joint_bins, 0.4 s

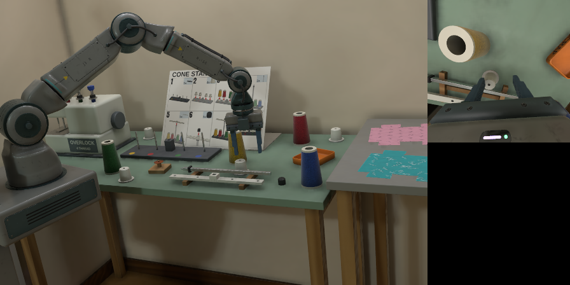R joints 16 57 -26 76 28 53 -81, 594 -325 68, 0 -1 -100, 55 -84 1, 62. Torso joints 484. Base. Camera -608 -1277 595, 71 64 -30, 63 -76 -13

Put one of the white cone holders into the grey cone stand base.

126 116 130 154 128 114 122 144 128 128 128 128
